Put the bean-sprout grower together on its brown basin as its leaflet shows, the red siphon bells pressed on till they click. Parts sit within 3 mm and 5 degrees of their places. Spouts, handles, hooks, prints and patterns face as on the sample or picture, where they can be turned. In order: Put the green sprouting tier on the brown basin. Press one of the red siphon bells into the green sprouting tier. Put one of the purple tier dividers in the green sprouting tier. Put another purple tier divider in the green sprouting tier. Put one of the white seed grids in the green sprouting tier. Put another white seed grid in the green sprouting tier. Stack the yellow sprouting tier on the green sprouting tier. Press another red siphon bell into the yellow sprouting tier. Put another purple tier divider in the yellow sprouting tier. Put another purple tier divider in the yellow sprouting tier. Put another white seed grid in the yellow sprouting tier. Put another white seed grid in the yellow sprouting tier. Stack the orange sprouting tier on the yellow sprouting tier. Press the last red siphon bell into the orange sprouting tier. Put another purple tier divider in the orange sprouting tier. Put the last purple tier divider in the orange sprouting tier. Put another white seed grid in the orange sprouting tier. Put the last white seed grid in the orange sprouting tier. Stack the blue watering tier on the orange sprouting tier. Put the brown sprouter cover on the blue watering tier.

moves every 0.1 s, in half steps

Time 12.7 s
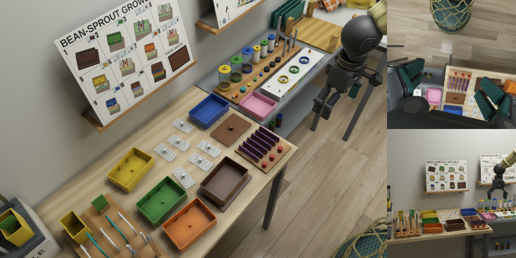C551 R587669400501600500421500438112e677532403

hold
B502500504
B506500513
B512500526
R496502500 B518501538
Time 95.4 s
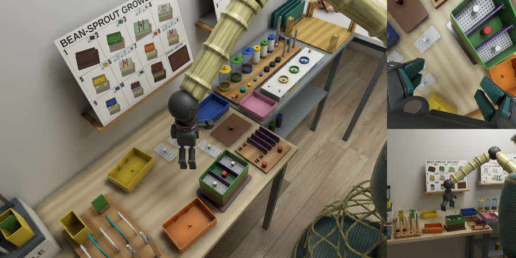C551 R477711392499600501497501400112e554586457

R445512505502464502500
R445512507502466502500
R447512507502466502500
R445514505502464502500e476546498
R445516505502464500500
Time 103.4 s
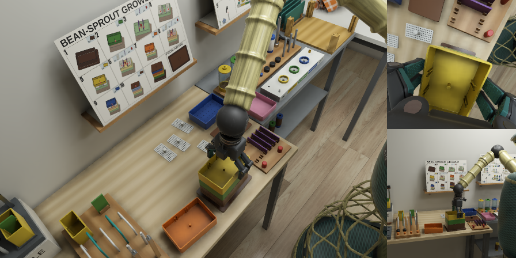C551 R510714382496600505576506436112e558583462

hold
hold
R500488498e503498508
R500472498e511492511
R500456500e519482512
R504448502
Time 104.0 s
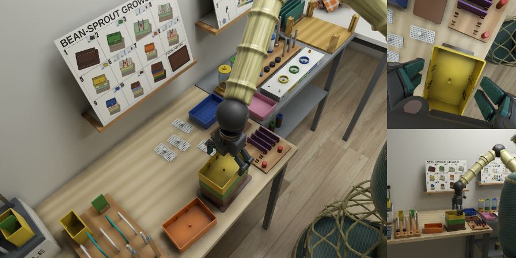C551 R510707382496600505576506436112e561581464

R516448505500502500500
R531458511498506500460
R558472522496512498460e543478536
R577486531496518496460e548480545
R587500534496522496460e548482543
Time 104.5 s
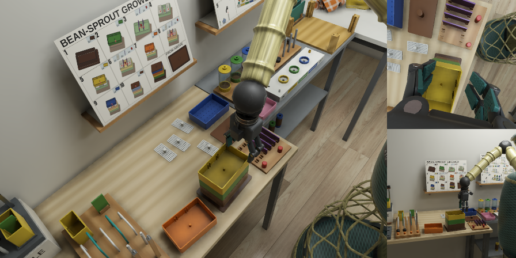C551 R521699387497600503571504429078e572573472

R585514532496522496460e543488538
R570540525496518496460e518504524
R550566519498512498470e491518509
R537586514500508498500e468530495
R531588511500506498500e463534490
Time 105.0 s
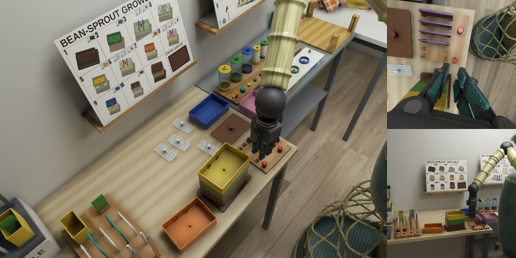C551 R539714394500600501559501419021e574575477

R527576509498504498500e465534491
R520560506498504500500e471528493
R510542503500502500500e477524492
R504526500
R500510500
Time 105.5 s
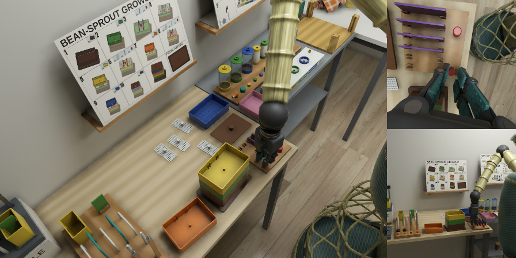C551 R543727395501600500557500418021e567582475

hold
hold
R500500500
hold
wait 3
R502512498
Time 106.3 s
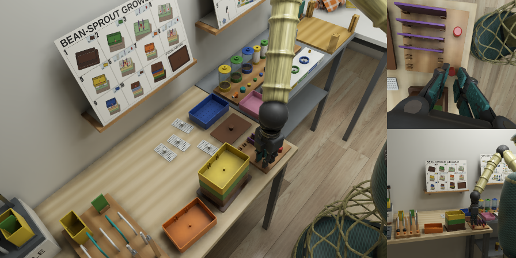C551 R543727395500600500557500418021e566583475

R502526498
R502530496
R503528494
R502518496
R500508500
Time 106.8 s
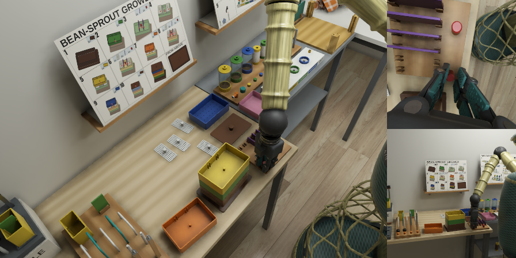C551 R543734394500600500557500418021e562586472

hold
hold
R502500498500500500479
hold
R500500500
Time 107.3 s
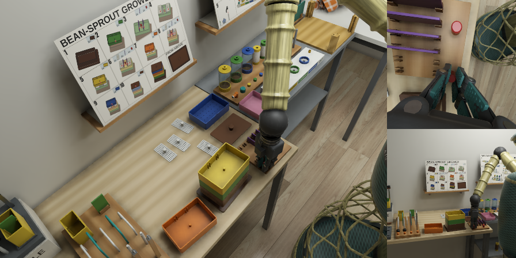C551 R544734394500600500557500418013e562586472

hold
R500498500
R500488498
R498474498500502500500e515488509
R492450499500506500500e529474515
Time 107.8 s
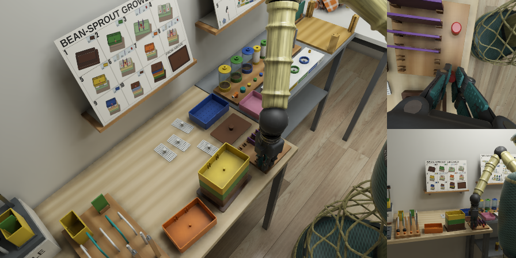C551 R543732394500600500557500418013e563585473

R482428498500512500500e539460516
R474412496500518500500e545454512
R469406493500524500500e547454510
R467406493500526500500e546456506
R469414491500526498500e536462501
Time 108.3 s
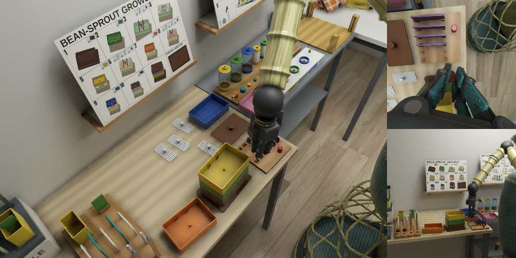C551 R536708393500600500541500409013e576573476

R471432489500528498500e523470494
R469452487500532500500e511476485
R467470487500534500500e500480478
R469484485500536500500e492486473
R469492485500536500500e489488471
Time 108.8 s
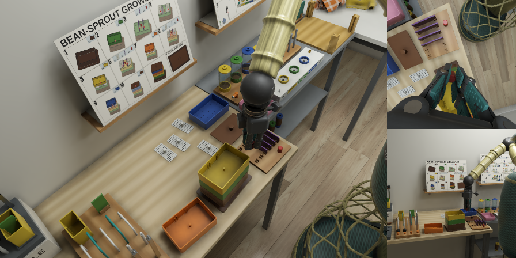C551 R528696390501600500511500401013e578566472

R471496485500534500500e487490469
R471496485500534502500e487488469
R473500483500534502500e485490466
R473502483500534500500e483492464
R471504483500534500500e483494464
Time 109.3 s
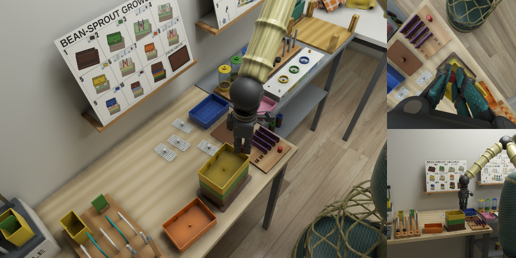C551 R520696386501600500479500402013e574563463

R470502481500536500500e483494464
R470502481500536500500e483494462
R468502481500534502500e483494462
R466504481500534502500e481498462
R464508480500532500500
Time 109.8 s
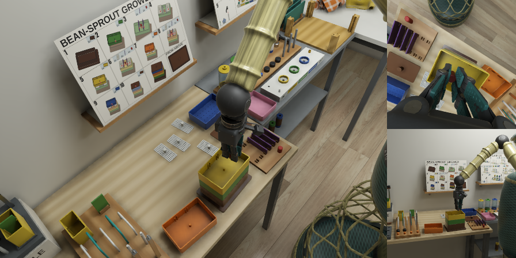C551 R511697381500600500447500415013e569562452

R465512483500528500500
R477516488500518500500
R491516493
R498510498500502502500
hold
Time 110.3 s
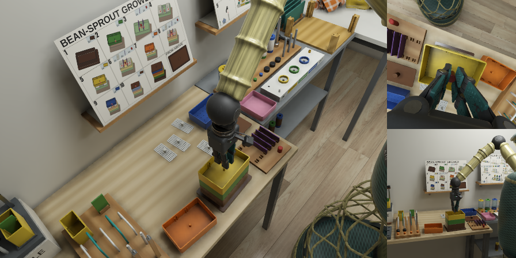C551 R506701378500600500436500423013e565563446

hold
hold
hold
hold
R500512500
R502524502
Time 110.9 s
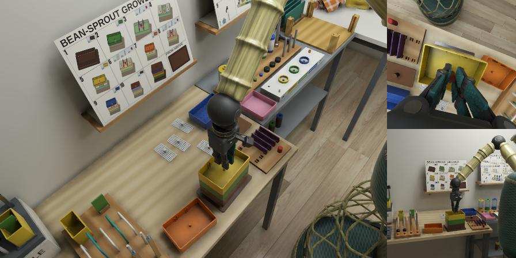C551 R506702378500600500436500423013e565564446

R500530502e484518498
R500530500
R500526498
R500520498
R500518498
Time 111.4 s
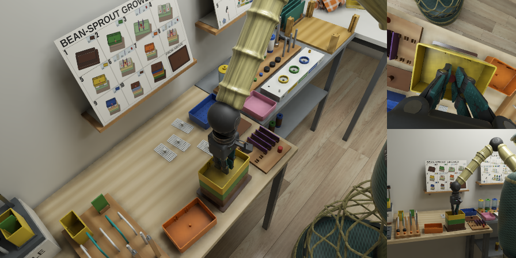C551 R506709378500600500436500423013e561567444

R500518500
R500518502
R500518500
R500522500
R500528500500500498500
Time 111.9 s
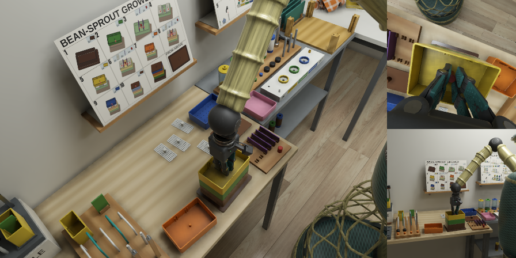C551 R506712378500600500436500423013e559568443

R500530500
R500528500
R502518500e494512503
R502506500
R500500500
R500494500
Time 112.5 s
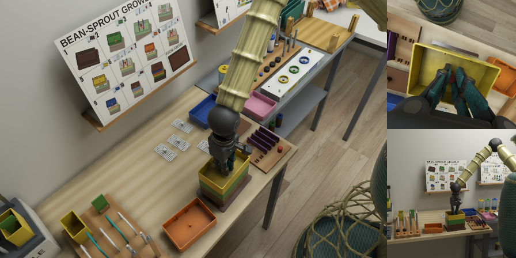C551 R506711378500600500436500423013e560568444

R500492500
R500494500
hold
hold
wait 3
R500502500
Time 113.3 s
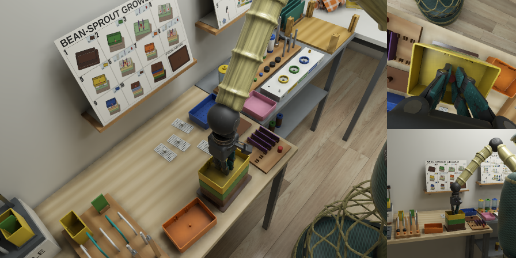C551 R506711378501600500436500423013e560568444

R500504500500500500511
R500504498
hold
hold
hold
hold
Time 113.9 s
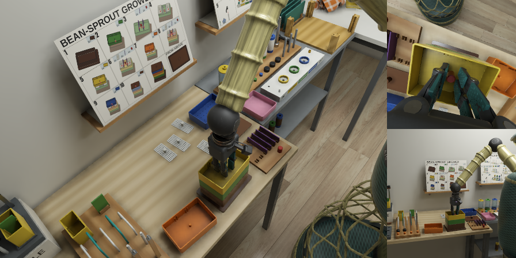C551 R506711378501600500436500423024e560568443

R500488500
R500476500
R502462500e519486516
R504454502e522482520
R513458513e528478523
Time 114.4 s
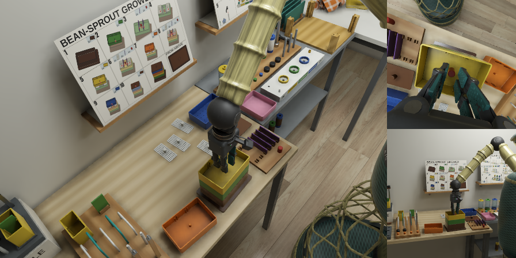C551 R506704378500600500436500424024e563565446

R526468527500502500500e535478529
R542482546e542478540
R554496563500502500490e548478547
R563508572500504500500e548480549
R565520574500506498500e544486546
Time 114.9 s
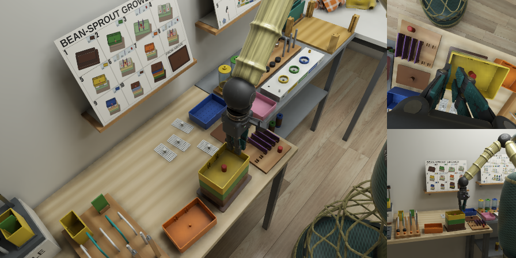C551 R518700392500600500434500425014e575559457

R563530572500506498500e536492542
R560542568e527498533
R556552564502504500500e514502523
R554558561
R551560557502504498500
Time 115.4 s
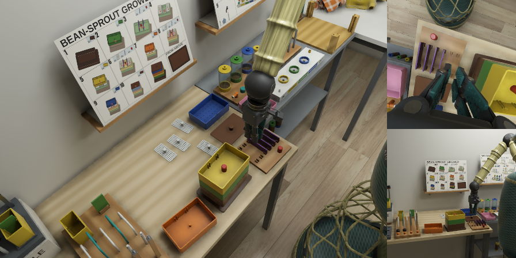C551 R535712411500600500431500428014e582559466

R545558551
R534550539500502500500e486512501
R526542527e484514498
R515530515e483510490
R505520507e485508489
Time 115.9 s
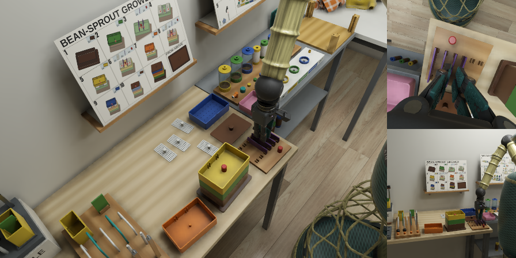C551 R543725421500600499429500429014e578562465

R502510500
hold
hold
hold
hold
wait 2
